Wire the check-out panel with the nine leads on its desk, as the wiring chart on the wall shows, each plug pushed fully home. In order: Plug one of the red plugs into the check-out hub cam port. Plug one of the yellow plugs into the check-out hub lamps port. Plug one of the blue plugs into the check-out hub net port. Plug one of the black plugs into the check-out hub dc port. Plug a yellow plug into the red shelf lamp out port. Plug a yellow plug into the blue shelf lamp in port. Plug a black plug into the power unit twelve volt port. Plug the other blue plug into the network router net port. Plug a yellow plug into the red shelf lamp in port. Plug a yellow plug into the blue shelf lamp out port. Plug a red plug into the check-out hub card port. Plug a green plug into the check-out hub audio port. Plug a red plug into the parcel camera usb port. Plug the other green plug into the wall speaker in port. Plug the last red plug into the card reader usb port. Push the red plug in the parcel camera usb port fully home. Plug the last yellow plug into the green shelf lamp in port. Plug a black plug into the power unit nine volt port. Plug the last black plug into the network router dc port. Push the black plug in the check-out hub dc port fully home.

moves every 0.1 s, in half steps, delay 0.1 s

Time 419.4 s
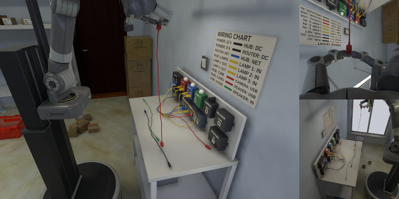C526 R509504422551550570420496560009t500482658i530626656m500515660r470624657e413485449

hold
hold
hold
hold
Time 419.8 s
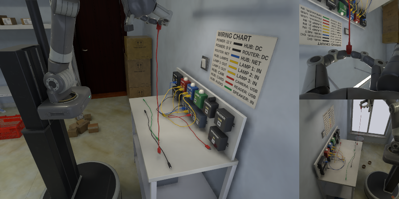C526 R509504422551550570420496560009t500482658i530626656m500515660r470624657e413485449

hold
hold
hold
hold
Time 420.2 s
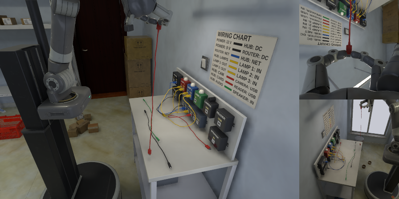C526 R509504422551550570420496560009t500482658i530626656m500515660r470624657e413485449

hold
hold
hold
hold
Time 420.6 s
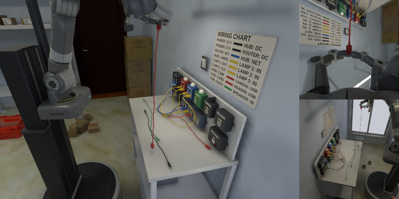C526 R509504422551550570420496560009t500482658i530626656m500515660r470624657e413485449

hold
hold
hold
hold
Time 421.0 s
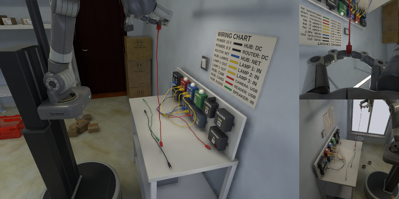C526 R509504422551550570420496560009t500482658i530626656m500515660r470624657e413485449

hold
hold
hold
hold
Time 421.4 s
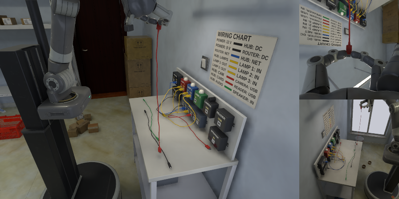C526 R509504422551550570420496560009t500482658i530626656m500515660r470624657e413485449

hold
hold
hold
hold
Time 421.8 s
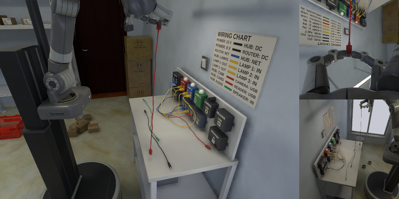C526 R509504422551550570420496560009t500482658i530626656m500515660r470624657e413485449

R495512507
R490524517
R487534526
R486538530498500500500
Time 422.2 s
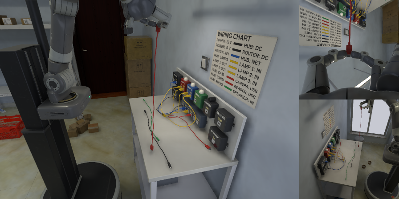C526 R508507423551550570420496560009t500482658i530626656m500515660r470624657e411484451

R486546536496498502500
R485552546495498505500
R481560559493498505500
R478566567491498507500
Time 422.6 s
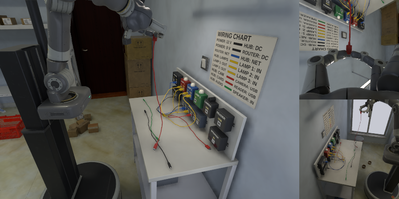C526 R506517432550551570420496560009t500482658i530626656m500515660r470624657e404481456

R476570569489498507500
R478572569489498507500
R478574571489496507500
R480572571489496507500
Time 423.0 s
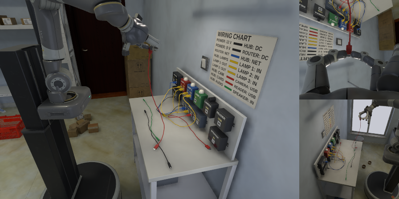C526 R501533447546558567419497559009t500482658i530626656m500515660r470624657e388478456

R480570571489498507500
R478572571489498507500
R477572573489498507500
R479572573491498507500
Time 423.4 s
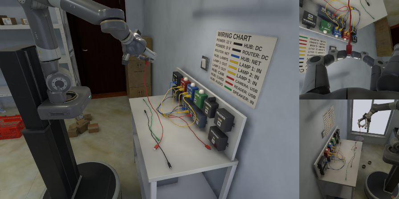C526 R496550463541565563418497557009t500482658i530626656m500515660r470624657e378478453

R480572571491498507500
R480572571491496507500
R478572571491496507500
R478572571491498507500
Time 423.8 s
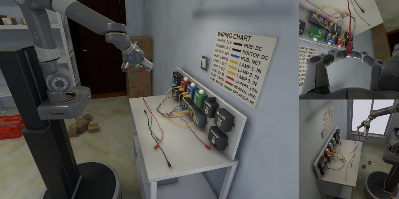C526 R492566479537572560417497555009t500482658i530626656m500515660r470624657e377478453

R478572571491498505500
R478574571489494505500
R480574571489490505500
R482574571489486505500
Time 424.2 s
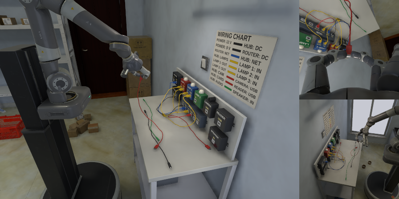C526 R487582494531578555415497553009t500482658i530626656m500515660r470624657e381478456

R482574571490484503500
R482574571490480503500
R482574571488478503500
R484574570488478501500
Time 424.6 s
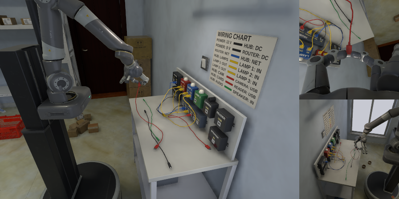C526 R483599510522583551409498542009t500482658i530626656m500515660r470624657e393479464

R482574571488478501500e556520566
R482574569488478501500
R482574571488478501500
R484574570490478501500
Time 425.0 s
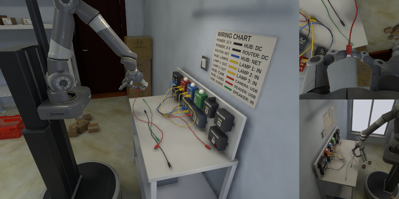C526 R479616526512588546403500525009t500482658i530626656m500515660r470624657e405483479

R482574571490478503500
R484574570488478503500
R482574571488478501500
R482574571488478501500
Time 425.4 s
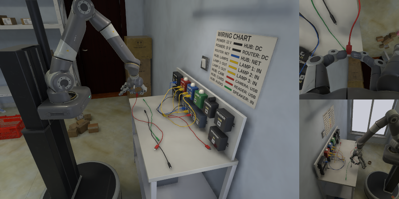C526 R475633541502592539400498508009t500482658i530626656m500515660r470624657e417491494

R484570566490480501500
R487564560492482501500
R489552546492486501500
R492540533494490499500
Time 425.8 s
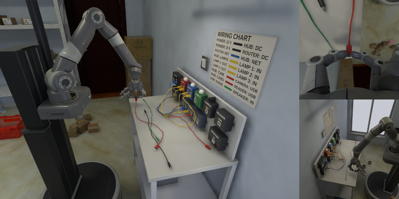C526 R471649556495595531400497493009t500482658i530626656m500515660r470624657e423503510

R493530525496492498500
R496526521498494500500
R498524516498496500500
R498524514498496498500
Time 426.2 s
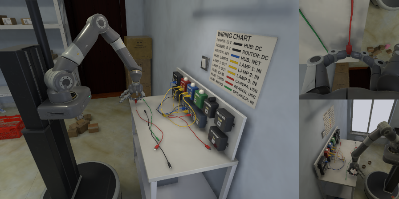C526 R470657562493596527401496486009t500482658i530626656m500515660r470624657e424510518

R496526515496496498500
R496526517496496498500
R498526516498496498500
R499522512498496498500
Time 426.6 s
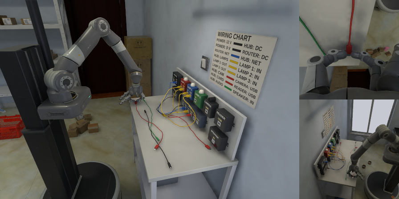C526 R469663566492597524402496483009t500482658i530626656m500515660r470624657e425515523

R499512508
Rr500502499
hold
R498508502
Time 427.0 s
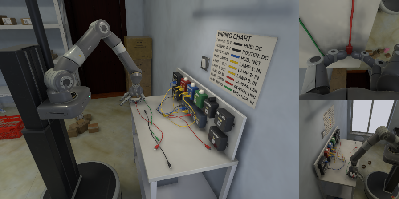C526 R469665567493597523402497481010t500482657i530626656m500516659r470625656e425517525

Rt500505498m500492497
Rt500502499m500497499
Rt500499500m500501500
Rt500497500m500502500
Rt500496501m500503501
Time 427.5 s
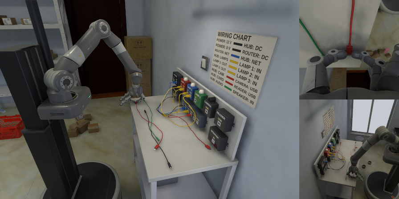C526 R469665567493597523402497481010t500482657i530626656m500516659r470626656e425517525

Rt500496501m500504501
Rt500496500
hold
Rt500497500
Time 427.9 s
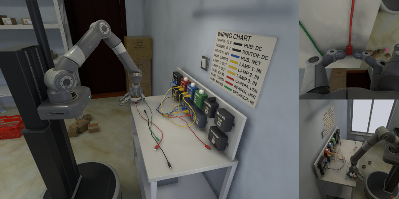C526 R469666567493597522402497481017t500479657i530626656m500520659r470626656e425517525

hold
Rt500498501
Rt500500501
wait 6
R500500500
R500488500
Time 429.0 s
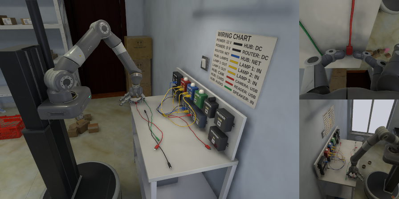C526 R469666567493597523402497481020t500477657i530626656m500520659r470626656e425517525

R500476500
R503464496
R509458489502502502500i500499501m500501500r500499501
R516450480506506503500
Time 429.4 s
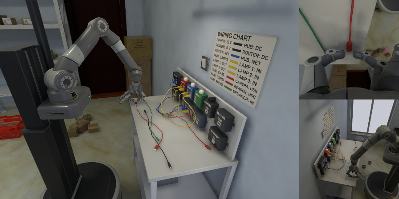C526 R470660567493597523402497481020t500477657i530626656m500520659r470626656e423514523

R526444469510508503500
R538450451512510503500
R551462437512512501500
R556478427510512501500
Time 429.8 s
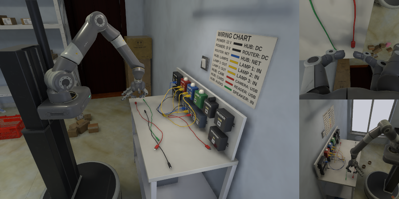C526 R476649558493595531401497488021t500477657i530625657m500521660r470625657e424506514

R557488423508512501500
R557494421508512501500m500500501
R559494420508512501500
R559494420508514501500
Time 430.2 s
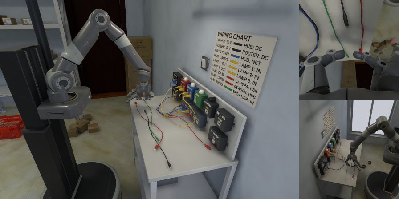C526 R489646541496593538400497497021t500477657i530625657m500521660r470625657e431504503

R557494423508514499500
R553494425508512499500
R552494429508510499500
R543496440506510499500
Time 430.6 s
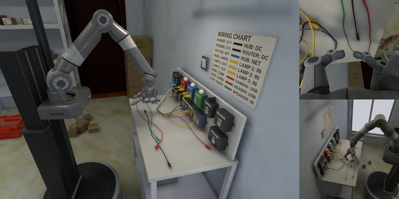C526 R501644525500590544400497507021t500477657i530625657m500521660r470625657e439505493

R533496456506508499500
R521498471504506500500
R514500480
R509500489500502500500
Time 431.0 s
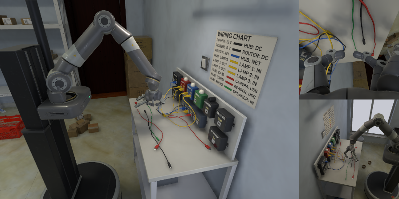C526 R508644516503588547401497512021t500477657i530625657m500521660r470625657e443506487

R503498496
R502498498
hold
hold
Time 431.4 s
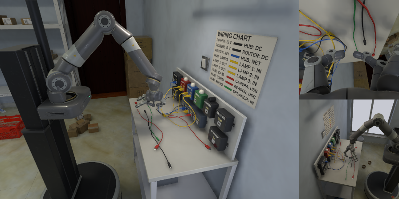C526 R509644515503588547401497512021t500477657i530625657m500521660r470625657e444506486

hold
R509502493502500500500
R522506481
R538512467504500502500
R551516457
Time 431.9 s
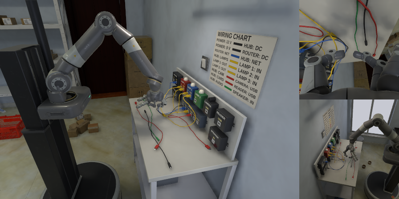C526 R511644513503588547401497512021t500477657i530625657m500521660r470625657e446508485

R566518446506500499500
R573520441506500499500
R575528440506502499500
R572534449506502499500
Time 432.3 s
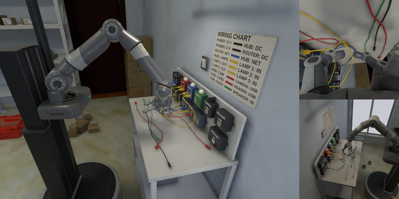C526 R525648502502586551401495512021t500477657i530625657m500521660r470625657e456517479

R561548470
R547556490502500498500
R529552503
R515538504
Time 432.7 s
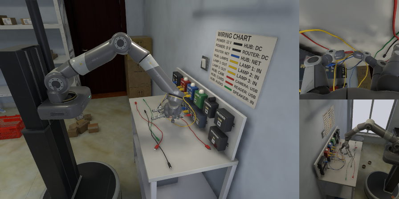C526 R538658495502585553401495512021t500477657i530625657m500521660r470625657e466532473

R506528503
R502522502
R500514500
R498512500
